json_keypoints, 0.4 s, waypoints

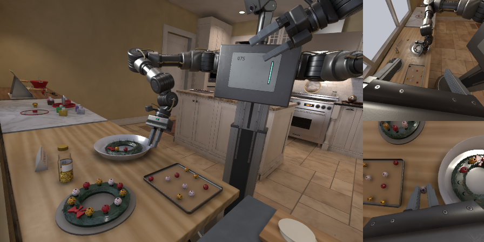R 484 -302 84, 47 1 -88, 0 -100 -1, 17. L 465 64 477, -7 -83 -56, -95 23 -22, 110. Camera 1078 147 389, -85 -46 -25, -49 87 9
{"right": {"points": [427.0, -302.6, 190.0, 483.7, -283.2, 84.4, 483.6, -320.6, 84.1]}, "left": {"points": [473.8, 163.1, 544.0, 403.5, 78.9, 462.8, 526.5, 48.5, 491.9]}}

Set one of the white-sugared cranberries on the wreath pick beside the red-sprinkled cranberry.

{"right": {"points": [420.5, -339.8, 187.4, 480.0, -338.9, 81.8, 470.1, -372.6, 81.7]}, "left": {"points": [473.9, 162.9, 544.0, 403.6, 78.8, 462.7, 526.6, 48.4, 491.8]}}
